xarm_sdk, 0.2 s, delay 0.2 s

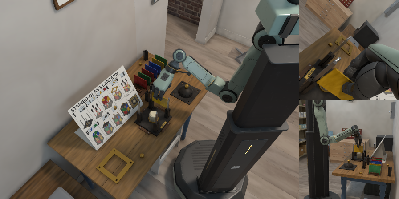R 165 423 174, -2 18 -98, -77 63 13, 0, tips 19 47 148, 31 63 150, 8 65 150, -13 52 68. Base. Camera -712 537 1285, 61 -4 -79, -5 -100 1
arm.set_servo_cartesian([165.0, 422.9, 173.8, 172.4, 7.1, -130.4])
arm.set_gripper_position(0)
arm.move_thumb(19.2, 47.3, 148.0)
arm.move_index(31.0, 63.3, 149.8)
arm.move_middle(7.9, 64.6, 149.5)
arm.move_ring(-13.4, 51.9, 67.9)
base.move(0.0, 0.0, 0.0)

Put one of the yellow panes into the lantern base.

arm.set_servo_cartesian([165.0, 422.4, 167.1, 172.4, 7.1, -130.4])
arm.move_thumb(21.3, 65.3, 141.4)
arm.move_index(28.9, 54.8, 146.4)
arm.move_middle(7.2, 56.2, 145.5)
arm.move_ring(-13.4, 51.2, 68.1)
